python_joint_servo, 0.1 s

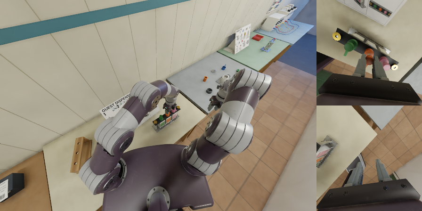R joints 41 16 44 78 0 42 145, 368 -456 1068, 0 0 -100, -10 -99 0, 38. L joints -44 46 17 73 -4 45 -86, 419 -142 1026, 3 3 -100, 73 -68 0, 22. Torso joints 844. Base. Camera 14 -13 1709, 56 -8 -82, -14 -99 0
right.servo_j([0.713, 0.276, 0.764, 1.364, 0.001, 0.738, 2.532])
right.gripper.move(0.038)
left.servo_j([-0.765, 0.806, 0.293, 1.266, -0.063, 0.780, -1.508])
left.gripper.move(0.022)
torso.move(0.844)
base.move(0.000, 0.000, 0.000)

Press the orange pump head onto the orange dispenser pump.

left.servo_j([-0.765, 0.803, 0.295, 1.269, -0.063, 0.778, -1.507])
left.gripper.move(0.012)
